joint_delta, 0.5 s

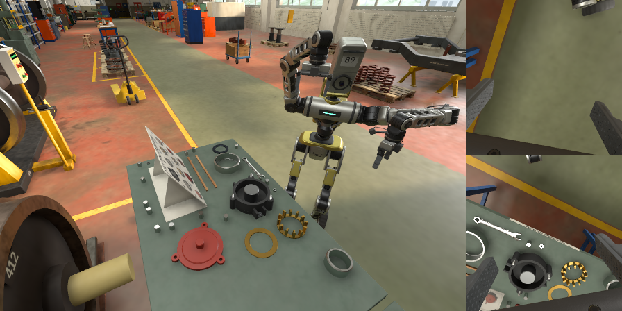R joints 156 10 -126 55 -28 115 -142, 387 -109 455, 0 0 -100, 0 100 0, 110. L joints 134 63 -119 118 -68 92 -68, 360 270 166, 0 0 -100, -88 47 0, 110. Torso joints 356. Base. Camera 1393 -44 774, -75 -33 -58, -40 91 0

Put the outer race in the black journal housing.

R500502500501500500500500 L499497501500501499502500 B634487388
